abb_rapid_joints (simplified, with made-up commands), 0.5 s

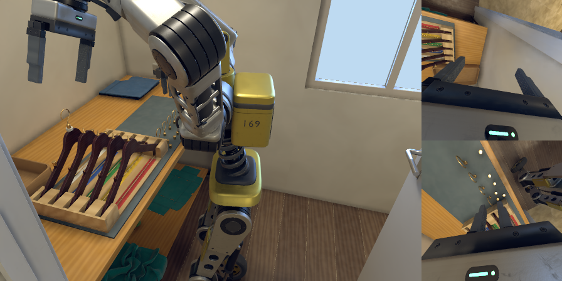R joints 70 96 -63 135 96 -94 -19, 273 -353 625, 0 -1 -100, -85 52 0, 24. L joints 4 142 39 100 129 -110 22, 301 305 958, 19 35 -92, 12 92 37, 110. Torso joints 468. Base. Camera -26 798 1166, 8 -83 -56, -99 -10 0
T_ROB_R: MoveAbsJ [69.7,96.0,-63.0,135.1,96.2,-93.8,-18.8], v10, fine, tool0;
T_ROB_R: g_MoveTo 24.0;
T_ROB_L: MoveAbsJ [4.4,142.4,38.9,99.9,129.1,-110.1,21.5], v10, fine, tool0;
T_ROB_L: g_MoveTo 110.0;
Set_torso [468.1];
Set_base [0.0,0.0,0.0];

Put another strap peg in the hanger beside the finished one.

T_ROB_R: MoveAbsJ [53.1,83.5,-76.7,138.1,69.8,-77.8,-19.7], v300, fine, tool0;
Set_base [-0.1,0.1,0.0];
